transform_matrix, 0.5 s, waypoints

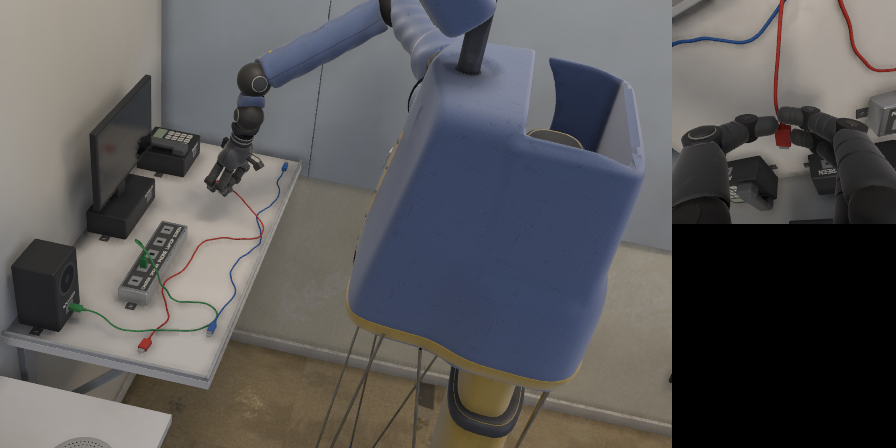R 650 -525 84, 24 -8 -97, 31 95 -1, 6, tips 0 -18 160, 15 1 159, -15 18 162. Base. Camera 25 1228 1289, 14 -81 -57, -96 -25 13
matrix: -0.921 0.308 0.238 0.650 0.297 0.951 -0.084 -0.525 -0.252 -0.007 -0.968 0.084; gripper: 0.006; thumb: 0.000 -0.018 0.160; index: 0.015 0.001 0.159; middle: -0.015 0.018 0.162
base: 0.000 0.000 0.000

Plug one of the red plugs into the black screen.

matrix: -0.996 0.030 0.087 0.701 0.030 1.000 0.003 -0.472 -0.087 0.006 -0.996 0.057; gripper: 0.000; thumb: 0.000 -0.003 0.151; index: 0.015 -0.006 0.155; middle: -0.015 0.004 0.155
